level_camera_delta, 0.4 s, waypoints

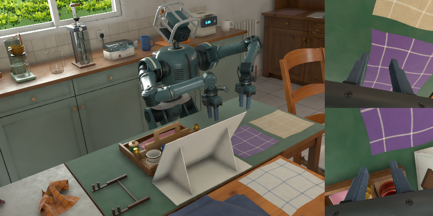R 194 768 1556, 6 100 -4, 51 -6 -86, 39. L 380 771 1670, -5 99 -9, 52 -5 -85, 40. Base. Camera 901, -4 41 91, 100 9 0

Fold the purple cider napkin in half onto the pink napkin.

R542525437504500502507 L541525438504500502506 B500500500
